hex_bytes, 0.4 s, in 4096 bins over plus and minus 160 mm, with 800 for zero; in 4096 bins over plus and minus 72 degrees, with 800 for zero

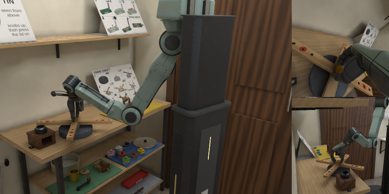R -394 586 1427, 0 100 0, -8 0 100, 41, tips 20 26 149, 31 86 150, 8 86 150, -13 48 80. Base. Camera 1504, 1 30 95, 100 -2 0

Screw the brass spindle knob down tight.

7F87F880C8017FB4CFA857FF8138008007ED8008007E97FF800800800800800800
